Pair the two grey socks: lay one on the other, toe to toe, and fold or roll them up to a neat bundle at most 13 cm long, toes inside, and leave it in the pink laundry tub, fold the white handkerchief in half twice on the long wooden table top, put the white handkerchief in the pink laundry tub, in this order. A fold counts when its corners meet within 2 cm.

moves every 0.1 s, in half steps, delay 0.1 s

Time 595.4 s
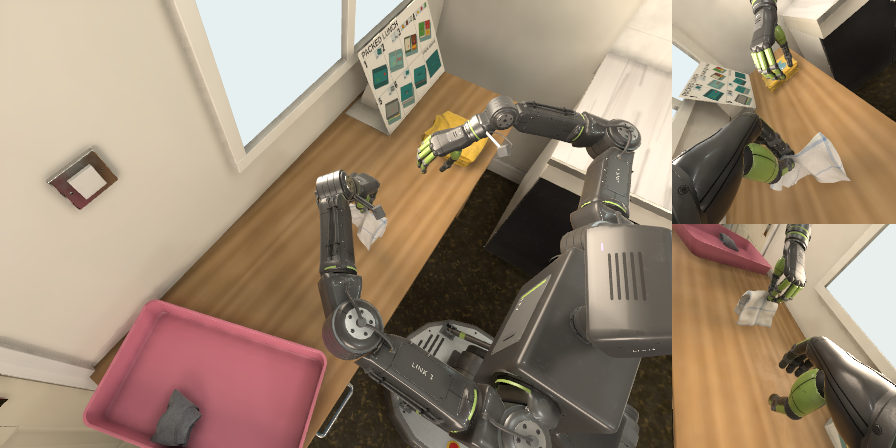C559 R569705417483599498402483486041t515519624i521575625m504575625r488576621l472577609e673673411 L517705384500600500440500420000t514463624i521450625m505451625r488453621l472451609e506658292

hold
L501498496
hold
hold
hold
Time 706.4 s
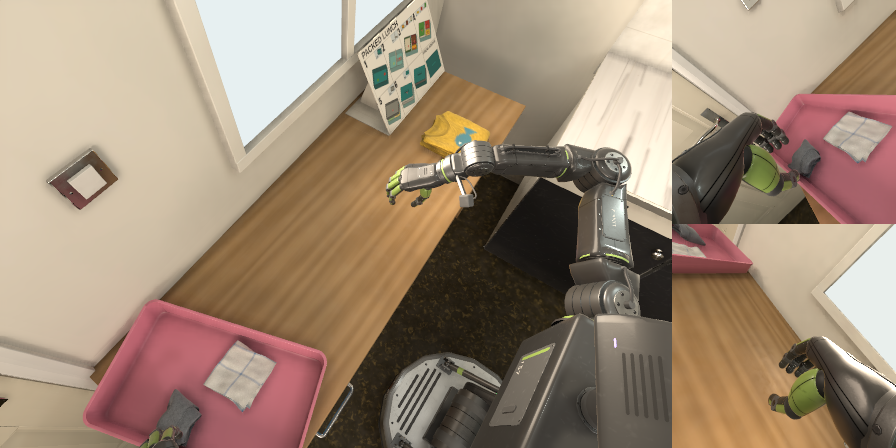C559 R545702387483599502402483512041t515519625i521575625m504575625r487575622l472577609e652667383 L430691245487598515564520426042t515481624i521425625m504425625r487424622l472422609e502676172

L499496496
L502496499500500500500
hold
L502498501
hold
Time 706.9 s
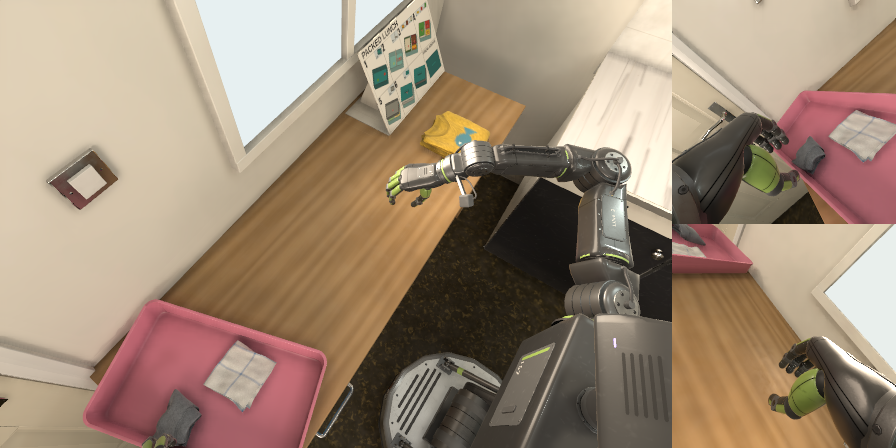C559 R545702387483599502402483512041t515519625i521575625m504575625r487575622l472577609e652667383 L429690243486598515567521428042t515481624i521425625m504425625r487424622l472422609e502676171

hold
hold
hold
hold
hold
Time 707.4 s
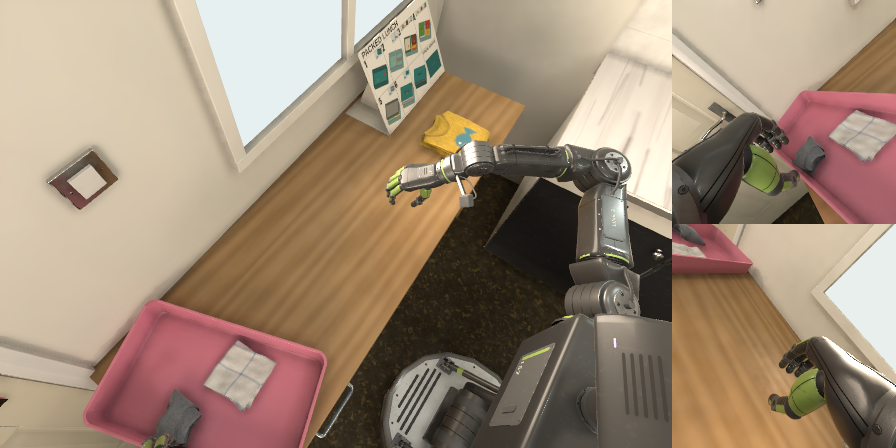C559 R545702387483599502402483512041t515519625i521575625m504575625r487575622l472577609e652667383 L429690243486598515567521428042t515481624i521425625m504425625r487424622l472422609e502676171

done
